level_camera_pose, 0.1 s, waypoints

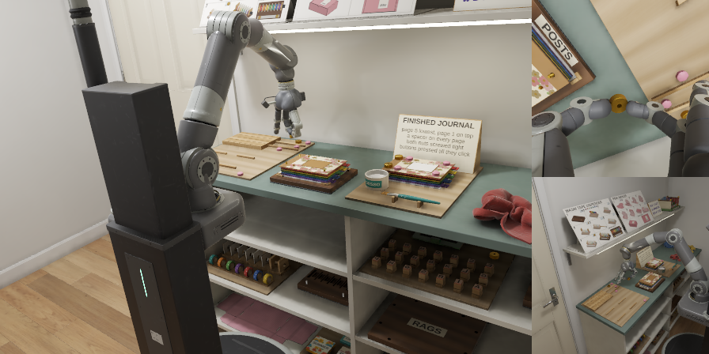R 47 515 1680, 4 100 -2, -30 3 95, 18, tips 0 -24 158, 30 108 171, 0 18 160, -30 111 168. Base. Camera 1435, -4 37 93, 99 11 0
R512629670504600498470503595018t500500500i500500500m500500500r500500500 B500500500

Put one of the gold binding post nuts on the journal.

R512629663503600498434503575004t500502499i500502499m500495498r500501499 B500500499
